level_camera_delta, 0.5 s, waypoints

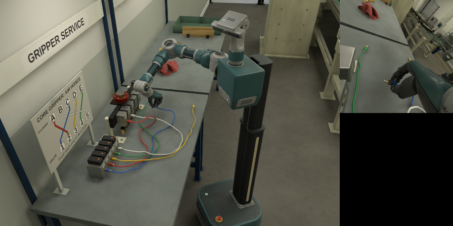R -139 1064 1577, -4 100 5, 73 -1 69, 9, tips 14 34 124, 24 56 126, 7 58 125, -10 43 56, -22 42 51. Base. Camera 1164, -2 58 81, 100 4 0

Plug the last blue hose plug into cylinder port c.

R443484432499454501491t502513496i498490496m499494497r500500500l500500500 B500500500
